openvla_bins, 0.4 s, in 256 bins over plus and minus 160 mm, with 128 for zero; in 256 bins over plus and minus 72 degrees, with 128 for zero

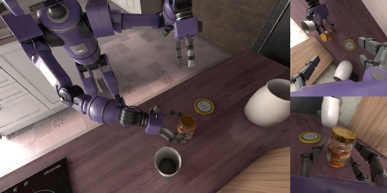R 172 132 606, 98 19 5, -11 78 -61, 95. L 181 -135 578, 20 93 31, 12 -33 93, 122. Camera 616, -11 -63 -77

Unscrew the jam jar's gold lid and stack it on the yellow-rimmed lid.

130 129 128 128 128 128 119 124 169 110 147 141 139 164
